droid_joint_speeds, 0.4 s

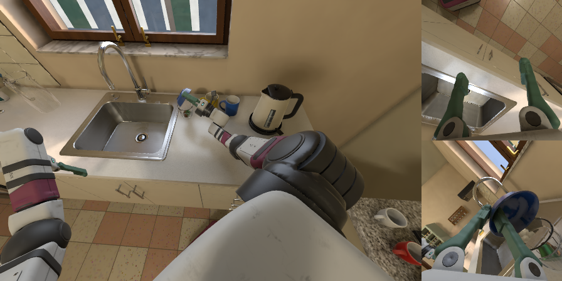R joints 28 23 34 -17 52 -78, 630 -345 179, 90 32 29, 40 -34 -85, 4. L joints 53 7 64 12 -115 14, 562 212 139, 0 0 -100, 0 100 0, 100. Torso joints 893. Camera 105 -49 622, 44 -39 -81, -66 -75 0

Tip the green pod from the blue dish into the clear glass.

[-0.15, 0.08, 0.23, -0.23, 0.02, 0.06, 1.00, -0.01, 0.00, 0.02, 0.00, -0.01, 0.00, 0.00, 0.000]
